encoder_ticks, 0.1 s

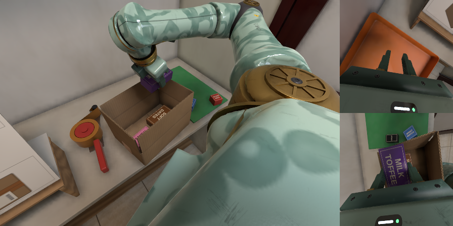R joints 97 74 -84 134 134 -147 37, 370 -385 236, 12 -43 -90, -97 16 -20, 55. L joints -22 67 38 126 100 -100 -128, 389 459 184, 43 -1 -90, 0 -100 1, 32. Torso joints 337. Base. Head -57 50. Camera 107 -64 548, 34 -54 -77, -84 -54 0
3152,2884,1090,3572,3572,375,2473,55,1794,2813,2481,3486,3181,909,589,32,337,0,0,2048,1396,2621

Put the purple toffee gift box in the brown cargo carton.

3075,2878,1100,3542,3513,436,2408,49,1793,2812,2483,3486,3181,908,589,32,337,0,0,2048,1397,2621
